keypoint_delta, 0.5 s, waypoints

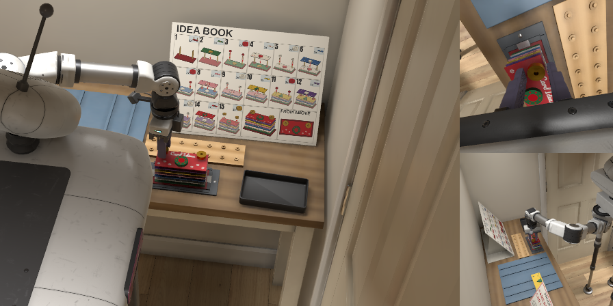R -70 1343 1407, 1 100 0, 21 0 98, 32. Base. Camera 1434, 5 69 72, 100 -7 0

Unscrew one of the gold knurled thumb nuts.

R499501500461500539540500462 B500500500
